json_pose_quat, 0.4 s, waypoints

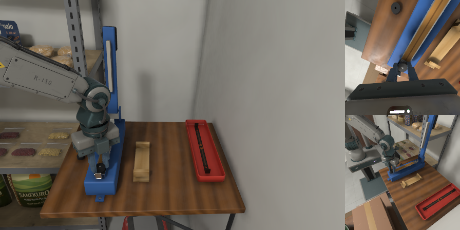R 511 203 87, 0 0 -100, 84 54 -1, 25. Base. Camera 636 -307 575, 12 84 -53, 99 -10 7
{"arm": {"position": [0.511, 0.203, 0.087], "rotation": [0.001, -0.481, -0.877, 0.003], "gripper": 0.025}, "base": [0.000, 0.000, 0.000]}

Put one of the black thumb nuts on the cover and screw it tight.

{"arm": {"position": [0.513, 0.204, 0.087], "rotation": [-0.001, -0.809, -0.588, 0.003], "gripper": 0.019}}
